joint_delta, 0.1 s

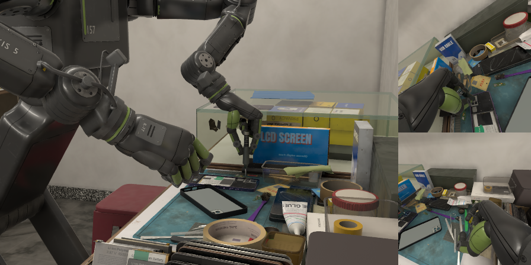R joints 106 86 -145 124 31 -6 92, 370 -243 135, 0 65 -76, 100 0 0, 16, tips 17 25 107, 17 69 108, 6 44 74, -10 40 66, -21 39 59. L joints 89 26 -126 123 -150 81 -48, 411 95 93, 7 -6 -100, -97 -25 -5, 2, tips 17 -34 124, 16 -56 126, 6 -45 62, -10 -44 55, -20 -38 54. Torso joints 449. Base. Camera 609 -901 349, -29 93 -21, 95 30 -1

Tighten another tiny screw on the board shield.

R498500502499498501502501t500499500i500501500m500500499l500500500 L465443556450611627628498t501482494i504519492r500500500l501500500 B500500500
